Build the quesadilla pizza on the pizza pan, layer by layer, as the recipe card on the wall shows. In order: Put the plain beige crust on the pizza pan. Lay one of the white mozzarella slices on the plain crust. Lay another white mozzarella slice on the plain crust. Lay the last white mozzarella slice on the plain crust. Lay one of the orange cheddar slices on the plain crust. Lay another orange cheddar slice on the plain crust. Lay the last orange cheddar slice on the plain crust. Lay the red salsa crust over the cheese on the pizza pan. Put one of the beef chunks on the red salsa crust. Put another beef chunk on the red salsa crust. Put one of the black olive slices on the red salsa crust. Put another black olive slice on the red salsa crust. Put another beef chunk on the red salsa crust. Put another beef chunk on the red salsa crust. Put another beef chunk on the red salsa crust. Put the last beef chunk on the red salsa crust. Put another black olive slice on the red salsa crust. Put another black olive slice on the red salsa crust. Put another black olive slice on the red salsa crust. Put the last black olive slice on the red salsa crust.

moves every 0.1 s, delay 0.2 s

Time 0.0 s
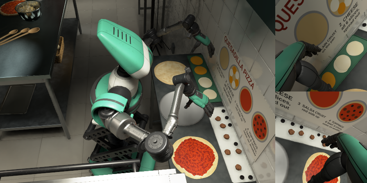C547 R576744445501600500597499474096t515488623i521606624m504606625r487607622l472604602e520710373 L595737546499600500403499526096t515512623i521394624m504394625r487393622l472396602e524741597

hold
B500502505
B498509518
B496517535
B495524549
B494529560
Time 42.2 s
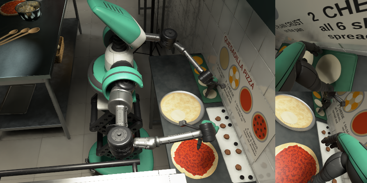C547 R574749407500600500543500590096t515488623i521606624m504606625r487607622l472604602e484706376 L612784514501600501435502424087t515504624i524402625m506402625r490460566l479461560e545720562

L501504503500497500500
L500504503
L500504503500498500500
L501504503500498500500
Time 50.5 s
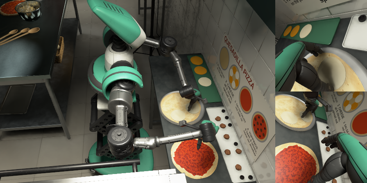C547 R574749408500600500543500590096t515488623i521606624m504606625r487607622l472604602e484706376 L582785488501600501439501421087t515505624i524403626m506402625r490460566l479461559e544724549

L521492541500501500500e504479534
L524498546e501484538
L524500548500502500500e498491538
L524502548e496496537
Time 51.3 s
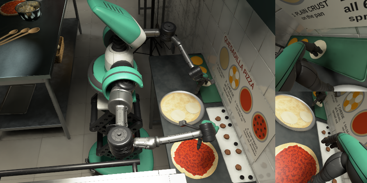C547 R574750408500600500543500590096t515488623i521606624m504606625r487607622l472604602e484706376 L598780520501600501437501422087t515505624i524403626m506402625r490460566l479461559e544715575

L518506535501501500500e493506518
L512509525
L507509515
L503506506
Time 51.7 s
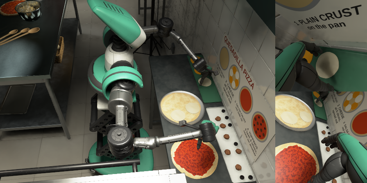C547 R574749408500600500543500590096t515488623i521606624m504606625r487607622l472604602e484706376 L607782537501600501435502424087t515505624i524403626m506402625r490460566l479461559e541715585

hold
hold
hold
L499502500
L500504500
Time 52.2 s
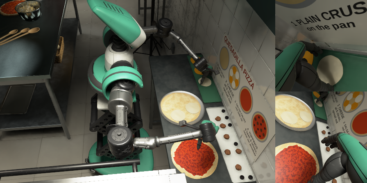C547 R574750408500600500543500590096t515488623i521606624m504606625r487607622l472604602e484705376 L609784541501600502435502424087t515505624i524403626m506402625r490460566l479461559e540717587

L500505501
L501505501
L500506501
L500506500
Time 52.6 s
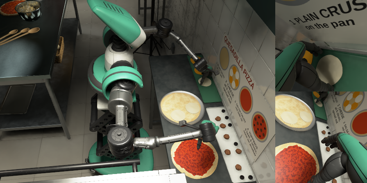C547 R574749408500600500543500590096t515488623i521606624m504606625r487607622l472604602e484705376 L609786542501600502435502424087t515505624i524403626m506402625r490460566l479461559e540717587

L500505500
L500505500
L500505500
L500505500
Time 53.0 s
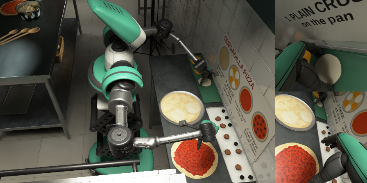C547 R574749408500600500543500590096t515488623i521606624m504606625r487607622l472604602e484705376 L610788542501600502435502424087t515505624i524403626m506402625r490460566l479461559e540719586

L499500500t501499500
L499499500
hold
hold
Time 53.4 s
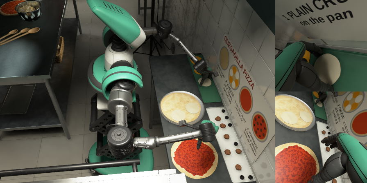C547 R574749408500600500543500590096t515488623i521606624m504606625r487607622l472604602e484705376 L609789542501600501435502424088t515505624i524403626m506402625r490460566l479461559e540719586

hold
hold
Lt500494500i500504500m500505500
L499500499t500489500i500509500m500510500
Lt500487500i500511500m500512500
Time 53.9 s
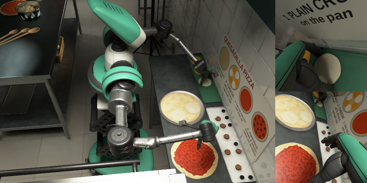C547 R574749408500600500543500590096t515488623i521606624m504606625r487607622l472604602e484705376 L609789542501600502435502424087t515504624i524403626m506402625r490460566l479461559e540719586

L499500499t500486500i500511500m500512500
Lt500487500i500511500m500512500
L499500499t500487500i500511500m500512500
Lt500499500i500500499m500501500
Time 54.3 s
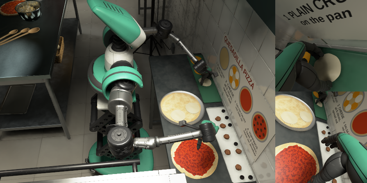C547 R574749407500600500543500590096t515488623i521606624m504606625r487607622l472604602e484705376 L609789541501600502435502424061t515492624i524416626m506416625r490460566l479461559e540719586

L500500500t501486498i499506499m500506498r500500499l500500499
Lt502473495i499513498m500512497r500500497l500500497
Lt503464490i498519497m499517495l501500497
Lt503472491i499517497m499516496r500500497
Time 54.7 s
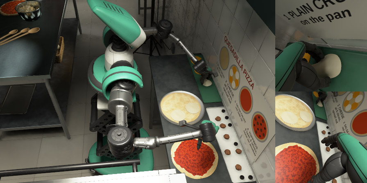C547 R574749408500600500543500590096t515488623i521606624m504606625r487607622l472604602e484705376 L609789541501600502435502424041t515480624i523423625m506424624r490460565l479461559e540719586

L500499500t501488496m500509498r500500497l501499498
Lt499503503i500504500m500503501l500500498
Lt500493502i499506500m499507501r500500498
Lt498506506i498506500
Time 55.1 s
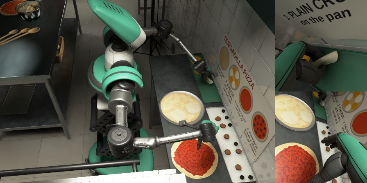C547 R574749408500600500543500590096t515488623i521606624m504606625r487607622l472604602e484705376 L609789541501600502435502424001t517455618i523438623m506440621r490460561l479460555e540719586

Lt498506505i499506500m499505501
Li499507500m499502502
hold
Li500501501m500500501
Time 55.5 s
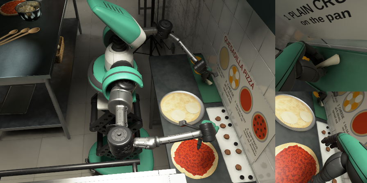C547 R574749408500600500543500590096t515488623i521606624m504606625r487607622l472604602e484705376 L609788541501600502435502424003t516462624i521443624m504444624r490460560l479461554e540719586

Lt500499499
Lt500499499
hold
hold
hold
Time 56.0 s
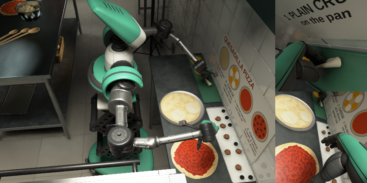C547 R574749408500600500543500590096t515488623i521606624m504606625r487607622l472604602e484705376 L609788541501600502435502424004t515463624i521444626m504444625r490460560l479461554e540719586

L497488498
L493476495
L482472487
L470477479e500490502
L461487472e502494496
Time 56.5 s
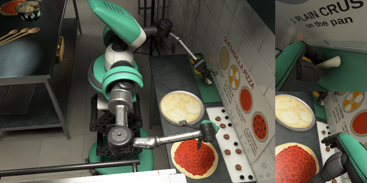C547 R574750408500600500543500590096t515488623i521606624m504606625r487607622l472604602e484705376 L608784540501600502435502424004t515463624i521444626m504444625r490460560l479461554e540717587

L457497469500500500500e503500492
L456502467e504504489
L456503467e507494483
L455502466e509481476
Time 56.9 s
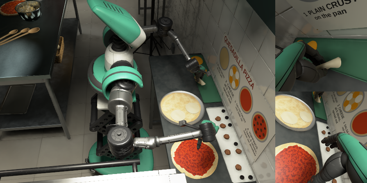C547 R574749408500600500543500590096t515488623i521606624m504606625r487607622l472604602e484705376 L593777530502600502435503424004t515463624i521444626m504444625r490460560l479461554e541715586

L455502467e509476470
L455502468e507487470
L456504468e506501471
L460507471499500501500e504509472
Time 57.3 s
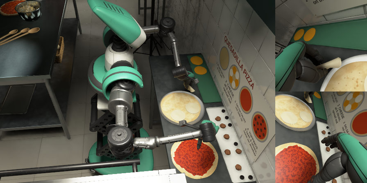C547 R574749408500600500543500590096t515488623i521606624m504606625r487607622l472604602e484706376 L574778516502600502435503424004t515463624i521444626m504444625r490460560l479461554e544709577

L466513476
L478516483
L488517491
L496510497
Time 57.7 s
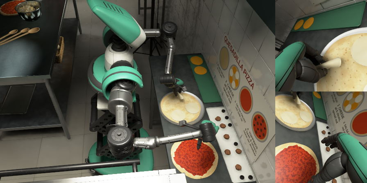C547 R574749408500600500543500590096t515488623i521606624m504606625r487607622l472604602e484705376 L557781504502600501435502424004t515463624i521444626m504444625r490460560l479461554e546711565

L499504500
hold
hold
hold
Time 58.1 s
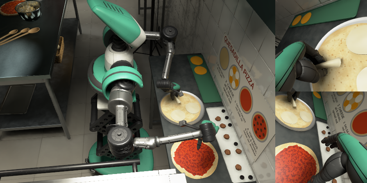C547 R574750408500600500543500590096t515488623i521606624m504606625r487607622l472604602e484705376 L554786501501600501435501424004t515463624i521444626m504444625r490460560l479461554e546715562

hold
Lt500503500i502497500m502497500r499498505l500500505
Lt500510500i502492500m502491500
L500499500t500517500i502486500m502486500r500499504
Lt500517500i501483500m501483500r500500502
Lt500517500i500482500m500483500r500501501
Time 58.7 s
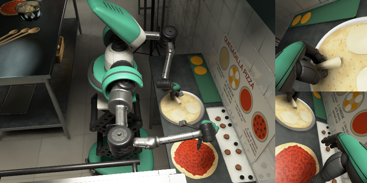C547 R574749408500600500543500590096t515488623i521606624m504606625r487607622l472604602e484705376 L554786501501600501435501424015t515468624i523439626m506438625r490459564l478461559e546715562

Lt500516500i500483500m500483500r500501501
Lt500517500i500483500m500483500
Lt500517500i500483500m500483500
hold
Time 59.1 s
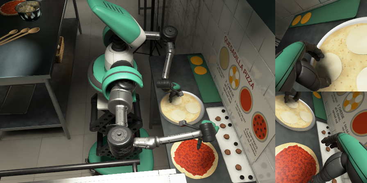C547 R574749408500600500543500590096t515488623i521606624m504606625r487607622l472604602e484705376 L554786501501600501435501424058t515490625i523416626m506417626r490460566l478461559e546715562

hold
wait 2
L499499500
hold
L500499500
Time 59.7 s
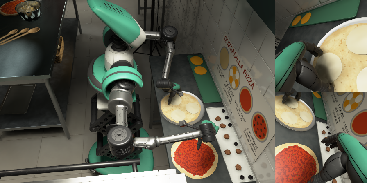C547 R574749408500600500543500590096t515488623i521606624m504606625r487607622l472604602e484705376 L554786501501600501435501424087t515504624i523402626m506403626r490460566l479461559e546715562

L500499500
L501497501
L503488505e501486506
L508480511e500473510
L518482524e498474523
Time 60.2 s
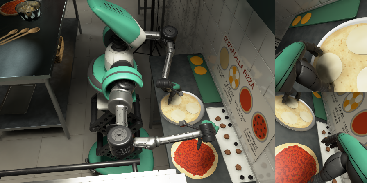C547 R574749408500600500543500590096t515488623i521606624m504606625r487607622l472604602e484705376 L554785501501600501435501424087t515504624i523402626m506403626r490460566l479461559e546715562

L527488536500499500500e494482535
L531496543e492491539
L533499544500499500500e490492537
L532503544e489497535
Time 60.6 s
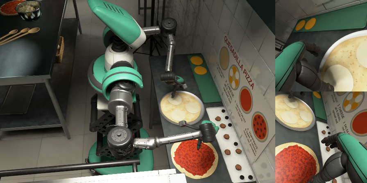C547 R574750407500600500543500590096t515488623i521606624m504606625r487607622l472604602e484706376 L561779511501600501436501423087t515504624i523402626m506403626r490460566l479461559e545705572

L533500544500499499500e487494533
L533502544
L533501544500498500500
L533501544
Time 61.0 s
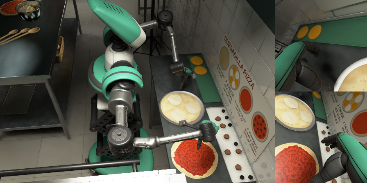C547 R574749408500600500543500590096t515488623i521606624m504606625r487607622l472604602e484705376 L575779529501600501437501423087t515504624i523402626m506403626r490460566l479461559e540702587

L533501544
L533502544501499499500
L532502543
L530503540500499499500
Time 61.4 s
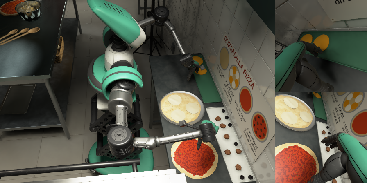C547 R574749408500600500543500590096t515488623i521606624m504606625r487607622l472604602e484705376 L590780548500600501438501422087t515504624i523402626m506403626r490460566l479461559e534703598

L526504536500499499500
L519508526
L512510516
L506507507
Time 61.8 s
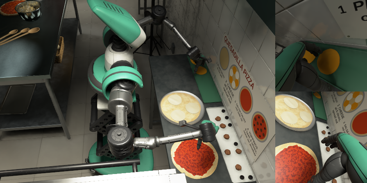C547 R574749408500600500543500590096t515488623i521606624m504606625r487607622l472604602e484705376 L603781565501600501439501421087t515504625i523402626m506403626r490460566l479461559e531705603

L502502502
hold
hold
hold
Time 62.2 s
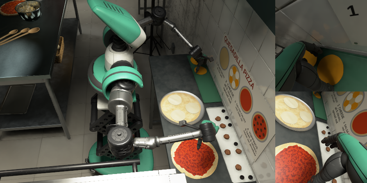C547 R574749408500600500543500590096t515488623i521606624m504606625r487607622l472604602e484705376 L606784570501600502439502421087t515504625i523402626m506403626r490460566l479461559e531706604

L500500500
L501502500
L501504500
L501505500
L502506501
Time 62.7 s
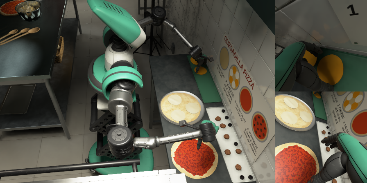C547 R574749408500600500543500590096t515488623i521606624m504606625r487607622l472604602e484705376 L606785570501600502439502421087t515504625i523402626m506403626r490460566l479461559e531706604

L501506501
L500505500
L500504500
L500505500
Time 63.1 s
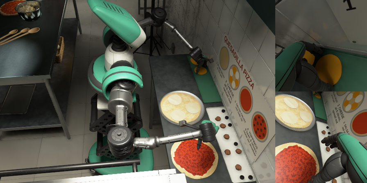C547 R574749408500600500543500590096t515488623i521606624m504606625r487607622l472604602e484705376 L607787570501600502439502421087t515504625i523402626m506403626r490460566l479461559e531708603

L500505500
L500505500
L499500500
L499499500
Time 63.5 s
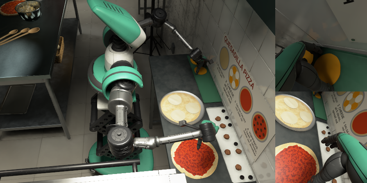C547 R574749408500600500543500590096t515488623i521606624m504606625r487607622l472604602e484705376 L607789570502600502439502421087t515505624i523402626m506403626r490460566l479461559e532709603

hold
hold
hold
hold
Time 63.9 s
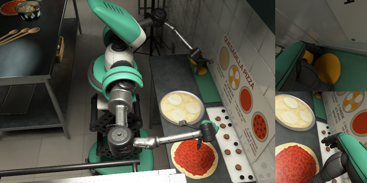C547 R574750408500600500543500590096t515488623i521606624m504606625r487607622l472604602e484705376 L607789570501600501439502421087t515504624i523402626m506402626r490460566l479461559e532709603

L500500499t500495500i500503500m500505500
Lt500490500i500509500m500510500
L499500499t500489500i500510500m500512500
Lt500488500i500509500m500512500
L499500499t500488500i500510500m500512500
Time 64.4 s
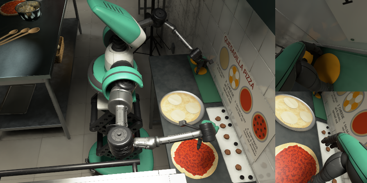C547 R574749408500600500543500590096t515488623i521606624m504606625r487607622l472604602e484705376 L607789569501600501439502421076t515500624i523409626m506409626r490460566l479461559e532709603

L499499499t500488500i500510500m500512500
Lt500489500i500510500m500506500
Lt500491500i500505500m500505500
Lt500497500i500505500
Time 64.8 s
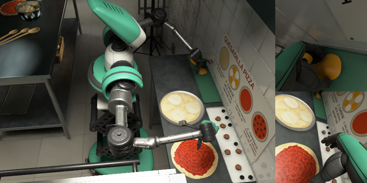C547 R574749408500600500543500590096t515488623i521606624m504606625r487607622l472604602e484705376 L606788569501600501439502421049t515487624i523421626m506424626r490460566l479461559e532709603

Lt500497500
Lt501494499i500506499m500505499r500500499
Lt501481496i499512498m500510497r500500497l500500498
Lt502477494i499513497m500512496l501500497
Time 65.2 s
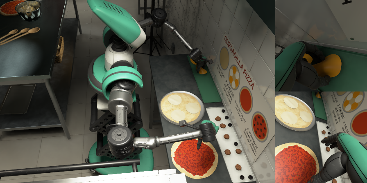C547 R574749408500600500543500590096t515488623i521606624m504606625r487607622l472604602e484705376 L606788569501600502439502421039t515481624i523427626m506427626r490460566l479461559e532709603

Lt499494501i498506500m498507501
Lt499495503i499506500m498507501
Lt499499503i499507500m498507501
Lt500497501i499507500m499505501
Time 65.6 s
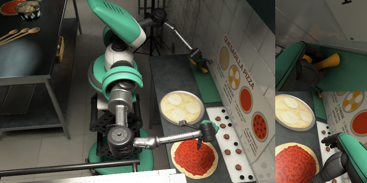C547 R574749408500600500543500590096t515488623i521606624m504606625r487607622l472604602e484705376 L606788569501600502439502421011t516464622i522438624m505438624r490460563l479461557e532709603

Li499505500
Li500501501
hold
hold
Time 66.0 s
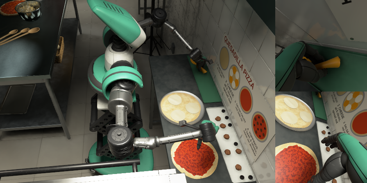C547 R574749408500600500543500590096t515488623i521606624m504606625r487607622l472604602e484705376 L606788569501600502439502421004t515463625i521444625m504444626r490460563l479461557e532709603

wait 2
L499489498
L496478493
L490472482
L484475471
L480485461e509490486
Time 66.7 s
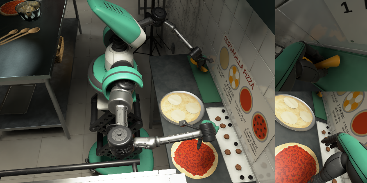C547 R574749408500600500543500590096t515488623i521606624m504606625r487607622l472604602e484705376 L606784568502600501439502421004t515463625i521444626m504444626r490460563l479461557e531707603

L478496456
L477501453
L476502453
L476502454e514503474
